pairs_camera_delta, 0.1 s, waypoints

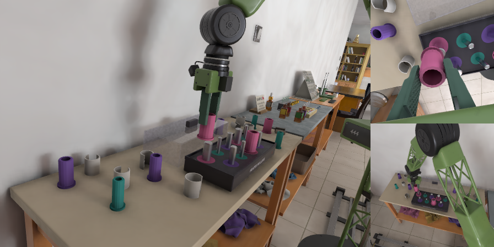R 59 -2 648, -12 95 29, 59 -16 79, 37. Base. Camera 332, 11 -95 -29

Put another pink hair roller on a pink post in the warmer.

position x=+8 y=+1 z=+9 rotation rx=+0.3 ry=-0.3 rz=+0.0 grip=-6 | base forward=+0 left=+0 turn_left=+0.0
